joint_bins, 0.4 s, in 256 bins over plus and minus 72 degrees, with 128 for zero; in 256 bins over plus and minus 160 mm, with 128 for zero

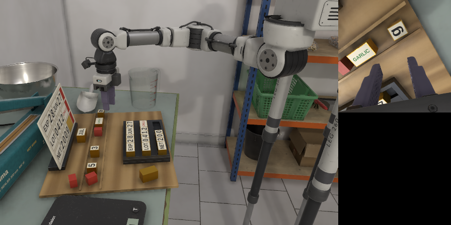R joints 68 87 -87 95 89 -93 -132, 740 -187 80, -1 2 -100, -37 -93 -2, 38. Torso joints 664. Base. Camera 669 707 521, -14 -87 -47, -99 14 3

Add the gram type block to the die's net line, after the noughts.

123 128 127 114 128 130 96 88 124 128 128 128
